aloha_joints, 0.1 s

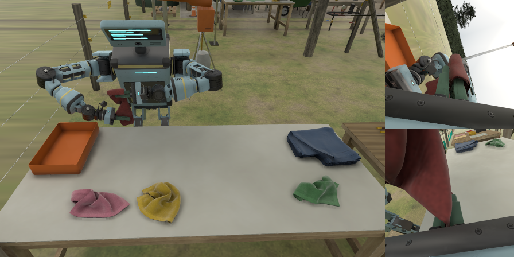R joints 127 54 -126 118 9 32 61, 402 -76 169, -9 96 -25, 100 10 1, 4. L joints 122 33 -98 118 -90 -8 61, 439 -98 339, 10 -99 3, -51 -3 86, 5. Torso joints 411. Base. Camera 1580 203 931, -81 6 -58, 7 100 1
[2.134, 0.578, -1.717, 2.052, -1.563, -0.145, 1.069, 0.04, 2.220, 0.944, -2.207, 2.066, 0.155, 0.554, 1.068, 0.04, 0.411, 0.000, 0.000, 0.000]

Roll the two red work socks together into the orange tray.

[2.125, 0.579, -1.707, 2.054, -1.535, -0.137, 1.116, 0.02, 2.225, 0.946, -2.208, 2.071, 0.155, 0.552, 1.073, 0.00, 0.411, 0.000, 0.000, 0.000]
